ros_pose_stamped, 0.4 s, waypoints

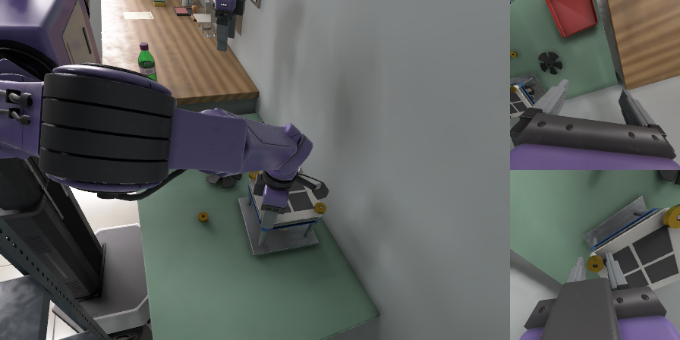R 489 -310 152, 0 0 -100, 41 91 0, 40. L 480 200 348, 0 0 -100, 42 91 0, 94. Base. Camera 288 -655 696, 27 64 -71, 96 -27 13
right_pose: {position: {x: 0.4893, y: -0.3097, z: 0.1524}, orientation: {x: 0.209, y: 0.978, z: -0.001, w: 0.001}}
right_gripper: {position: 0.0397}
left_pose: {position: {x: 0.4800, y: 0.1996, z: 0.3475}, orientation: {x: 0.217, y: 0.976, z: 0.000, w: 0.002}}
left_gripper: {position: 0.0940}
base: {forward: 0.0000, left: 0.0000, turn_left: 0.000}

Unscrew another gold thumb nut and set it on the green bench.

right_pose: {position: {x: 0.4893, y: -0.3097, z: 0.1525}, orientation: {x: 0.664, y: 0.748, z: -0.001, w: 0.001}}
left_pose: {position: {x: 0.4800, y: 0.1996, z: 0.3473}, orientation: {x: 0.217, y: 0.976, z: 0.000, w: 0.002}}
